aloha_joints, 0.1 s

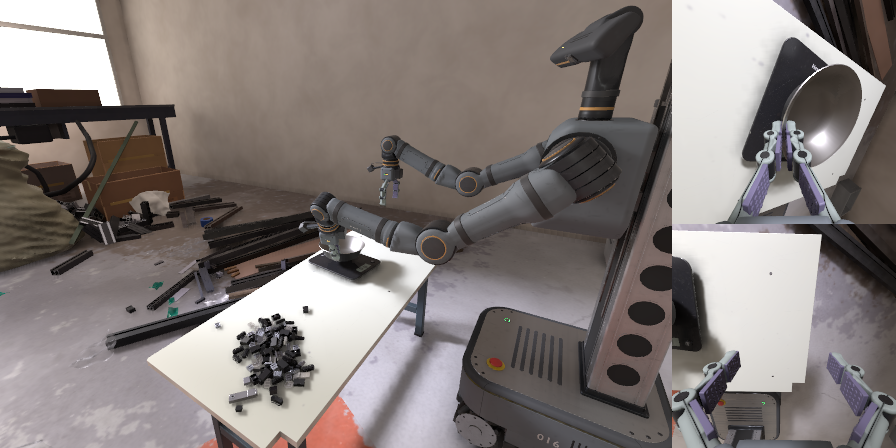R joints 57 0 59 0 -116 0, 641 -217 169, 0 0 -100, 0 -100 0, 106. L joints 46 4 57 30 -93 21, 663 146 80, 16 -46 -88, 30 -82 48, 3. Torso joints 303. Camera 113 950 553, 53 -77 -35, -83 -56 -2
[0.799, 0.068, 0.996, 0.529, -1.625, 0.373, 0.03, 0.988, -0.001, 1.035, -0.002, -2.020, 0.000, 1.00, 0.303]

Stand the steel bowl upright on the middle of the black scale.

[0.794, 0.063, 0.955, 0.531, -1.577, 0.360, 0.00, 0.988, 0.000, 1.035, -0.001, -2.021, 0.000, 1.00, 0.303]
